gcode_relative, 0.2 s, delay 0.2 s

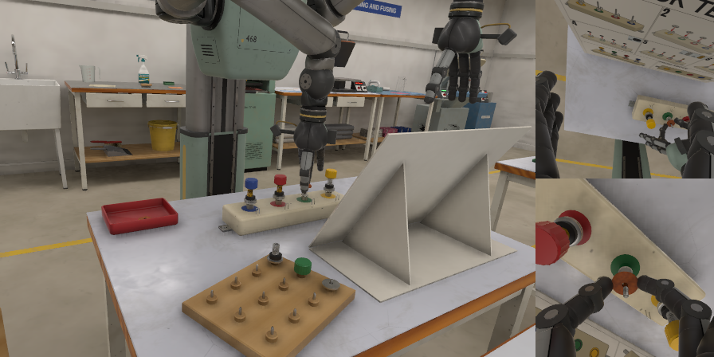R 409 -79 84, 0 1 -100, -59 80 1, 23, tips 0 -21 145, 23 104 128, 0 20 145, -23 104 128. L 620 94 312, 0 0 -100, 0 -100 0, 126, tips 0 76 145, 23 -74 147, 0 -74 147, -23 -74 147. Base. Camera 982 -713 357, -71 63 -30, 65 76 7

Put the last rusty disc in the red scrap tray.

T1 G91 G1 X0.0 Y-0.5 Z12.1 A0.0 B0.0 C0.0 S8.7
